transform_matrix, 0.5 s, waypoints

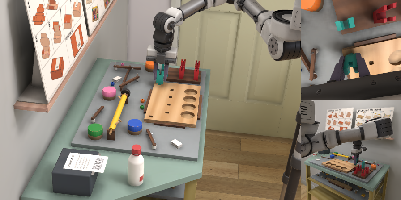R 679 42 61, 1 0 -100, -99 -17 -1, 26. Base. Camera 225 1707 953, 24 -83 -50, -95 -31 4
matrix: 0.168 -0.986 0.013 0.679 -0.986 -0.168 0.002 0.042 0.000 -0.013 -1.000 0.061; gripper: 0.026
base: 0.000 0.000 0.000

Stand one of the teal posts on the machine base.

matrix: 0.168 -0.986 0.003 0.680 -0.986 -0.168 0.001 0.042 -0.001 -0.004 -1.000 0.040; gripper: 0.001
